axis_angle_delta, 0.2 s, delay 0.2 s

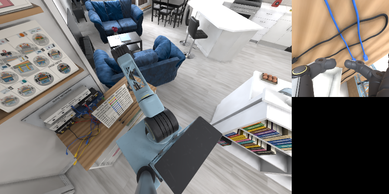R 675 -212 877, -31 19 -93, -74 -67 11, 19, tips 0 -22 158, 30 124 157, 0 20 160, -30 123 159. Base. Camera -7 158 1899, 41 -35 -84, -65 -76 0

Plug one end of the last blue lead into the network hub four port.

position: -8.7 -5.0 0.1; rotation: 0.35 0.06 0.93 11.4; gripper: 1.9; thumb: 0.0 0.0 0.0; index: 0.0 0.0 0.0; middle: 0.0 0.1 0.0; ring: 0.0 0.3 -0.2
base: 0.0 0.0 0.0
